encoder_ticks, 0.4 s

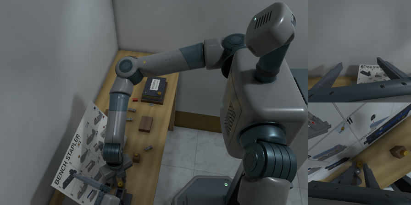R joints 77 5 -112 86 -102 67 -39, 543 60 35, 0 0 -100, -82 -57 0, 29. L joints 17 48 -4 128 -124 54 34, 641 282 386, 82 -49 -30, -35 -83 43, 128. Torso joints 829. Base. Camera 369 611 1203, 2 -66 -75, -100 -2 -1
2925,2100,774,3021,884,2807,1608,29,2244,2595,2004,3508,642,2660,2431,128,829,0,0,2048

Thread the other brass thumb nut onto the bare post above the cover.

2905,2095,765,2999,871,2793,1601,29,2244,2595,2004,3508,642,2660,2431,128,829,0,0,2048
